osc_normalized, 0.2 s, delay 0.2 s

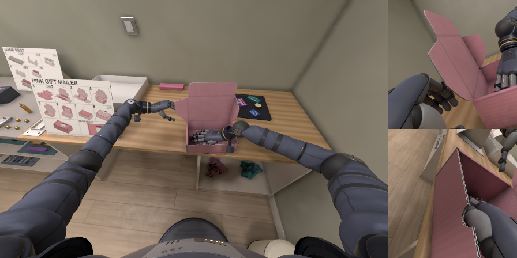R 516 -82 781, 4 7 -100, 36 93 8, 30, tips 56 104 74, 27 143 98, 5 155 101, -18 145 98, -40 123 85. L 642 96 893, 3 -63 -78, -29 74 -61, 31, tips 15 -24 124, 21 -69 125, 4 -70 126, -13 -71 122, -28 -72 109. Base. Head 0 49. Camera 126 0 1374, 66 0 -75, 0 -100 0

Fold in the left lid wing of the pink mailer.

[0.000, 0.000, 0.000, 0.000, 0.000, 0.000, 0.65, 0.000, 0.000, 0.000, 0.000, 0.006, -0.010, 0.000, -0.007, 0.001, 0.000, 0.000, 0.000, 0.000, 0.000, 0.000, -0.064, -0.005, 0.013, -0.003, -0.029, 0.001, 0.36, 0.000, 0.000, 0.000, 0.000, 0.000, 0.000, 0.000, 0.000, 0.000, 0.000, 0.000, 0.000, 0.000, 0.000, 0.000, 0.000, 0.000, 0.000, 0.000, 0.000]
